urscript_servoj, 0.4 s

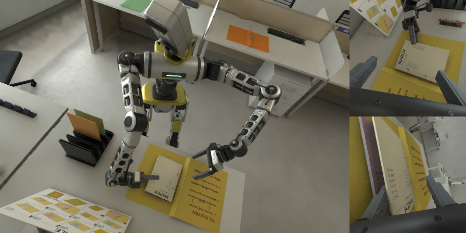R joints 76 -12 139 52 113 99 131, 495 -78 59, -6 95 -32, 14 32 94, 67. L joints 110 43 -126 94 -28 38 -97, 500 96 236, 11 -73 -68, -93 17 -33, 110. Torso joints 463. Base. Camera 807 -174 1064, -56 19 -80, 9 98 17
servoj([1.3340, -0.2017, 2.4197, 0.9051, 1.9807, 1.7334, 2.2919]) # right
rq_move(99) # right
servoj([1.9189, 0.7572, -2.2019, 1.6335, -0.4846, 0.6619, -1.6902]) # left
rq_move(0) # left
set_torso([0.463])
set_base([0.000, 0.000, 0.0000])

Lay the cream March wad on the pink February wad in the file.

servoj([1.3442, -0.1855, 2.4088, 0.9548, 1.9659, 1.7745, 2.2501]) # right
rq_move(192) # right
set_base([0.000, 0.000, 0.0002])
